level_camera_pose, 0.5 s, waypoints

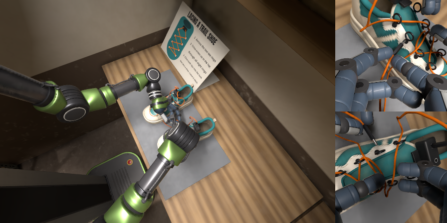R 81 677 198, 43 83 36, 88 -48 6, 14, tips 0 -16 129, 12 15 131, -12 15 131. L 45 701 269, 68 56 -48, -45 -20 -87, 0, tips 0 8 145, 12 -7 145, -12 22 98. Base. Camera 800, 0 91 41, 100 0 0
R520669300543583536588452506014t500500500i500500500m500500500 L511675317568556452455480413000t500500500i500500500m500500500 B500500500

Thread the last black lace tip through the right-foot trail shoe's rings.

R520670300541586529589455508014 L512676317566556450451482415000t500499499i500502499
